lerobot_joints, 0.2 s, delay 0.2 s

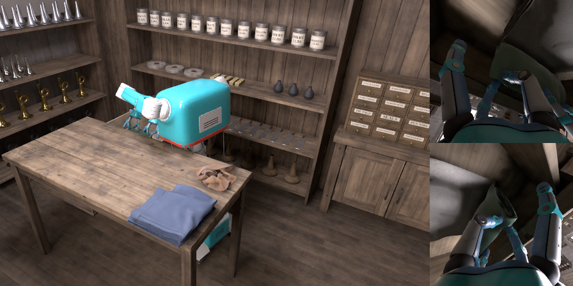R joints 66 21 -75 104 70 -54 1, 315 112 756, -13 60 -79, 4 80 60, 3, tips 0 -5 121, 76 0 122, 0 12 122, -76 0 122. L joints 96 14 -110 64 -80 95 -25, 478 147 758, -13 60 -79, -4 -79 -61, 3, tips 0 9 121, 75 0 122, 0 -8 122, -76 0 122. Torso joints 344. Base. Camera -1198 1228 1774, 56 -66 -50, -75 -66 3
{"right_j1.pos": 65.7, "right_j2.pos": 20.6, "right_j3.pos": -74.6, "right_j4.pos": 103.9, "right_j5.pos": 70.0, "right_j6.pos": -53.6, "right_j7.pos": 1.4, "right_grip.pos": 3, "right_thumb_x.pos": 0.0, "right_thumb_y.pos": -5.1, "right_thumb_z.pos": 120.6, "right_index_x.pos": 75.6, "right_index_y.pos": 0.0, "right_index_z.pos": 121.9, "right_middle_x.pos": 0.0, "right_middle_y.pos": 11.6, "right_middle_z.pos": 122.5, "right_ring_x.pos": -75.8, "right_ring_y.pos": 0.0, "right_ring_z.pos": 121.6, "left_j1.pos": 96.5, "left_j2.pos": 14.3, "left_j3.pos": -109.5, "left_j4.pos": 64.0, "left_j5.pos": -79.9, "left_j6.pos": 95.3, "left_j7.pos": -25.1, "left_grip.pos": 3, "left_thumb_x.pos": 0.0, "left_thumb_y.pos": 8.9, "left_thumb_z.pos": 121.2, "left_index_x.pos": 74.9, "left_index_y.pos": 0.0, "left_index_z.pos": 121.9, "left_middle_x.pos": 0.0, "left_middle_y.pos": -7.7, "left_middle_z.pos": 121.8, "left_ring_x.pos": -75.9, "left_ring_y.pos": 0.0, "left_ring_z.pos": 121.7, "t1.pos": 343.8, "forward.pos": 0.0, "left.pos": 0.0, "turn_left.pos": 0.0}

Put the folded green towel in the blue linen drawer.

{"right_j1.pos": 65.4, "right_j2.pos": 22.5, "right_j3.pos": -76.0, "right_j4.pos": 104.4, "right_j5.pos": 69.6, "right_j6.pos": -54.9, "right_j7.pos": 0.8, "right_grip.pos": 0, "right_thumb_x.pos": 0.0, "right_thumb_y.pos": 16.4, "right_thumb_z.pos": 103.7, "right_index_x.pos": 75.3, "right_index_y.pos": 0.0, "right_index_z.pos": 122.1, "right_middle_x.pos": 0.0, "right_middle_y.pos": -21.1, "right_middle_z.pos": 95.4, "right_ring_x.pos": -75.5, "right_ring_y.pos": 0.0, "right_ring_z.pos": 121.8, "left_j1.pos": 94.8, "left_j2.pos": 11.3, "left_j3.pos": -108.6, "left_j4.pos": 59.2, "left_j5.pos": -80.4, "left_j6.pos": 93.3, "left_j7.pos": -26.2, "left_grip.pos": 0, "left_thumb_x.pos": 0.0, "left_thumb_y.pos": -12.8, "left_thumb_z.pos": 104.8, "left_index_x.pos": 75.3, "left_index_y.pos": 0.0, "left_index_z.pos": 122.0, "left_middle_x.pos": 0.0, "left_middle_y.pos": 22.9, "left_middle_z.pos": 94.9, "left_ring_x.pos": -76.2, "left_ring_y.pos": 0.0, "left_ring_z.pos": 121.8, "t1.pos": 343.8, "forward.pos": 0.0, "left.pos": 0.0, "turn_left.pos": 0.0}
